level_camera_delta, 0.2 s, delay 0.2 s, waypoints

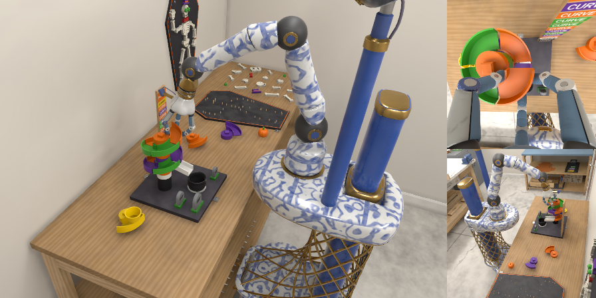R -137 734 1102, -24 97 3, 80 18 57, 42, tips 0 -36 147, 21 12 145, -23 14 145. Base. Camera 999, 3 59 80, 100 -5 0

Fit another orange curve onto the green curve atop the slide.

R500499500501499500504t500498500i502501500m498501500 B500500500
